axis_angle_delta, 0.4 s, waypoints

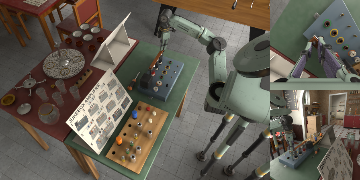R 687 -340 162, 0 0 -100, -72 69 0, 16. Base. Camera 303 780 1189, 29 -53 -79, -89 -46 -2

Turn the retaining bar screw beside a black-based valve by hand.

position: -0.5 0.1 0.0; rotation: 0.00 0.00 1.00 55.4
base: 0.0 0.0 0.0
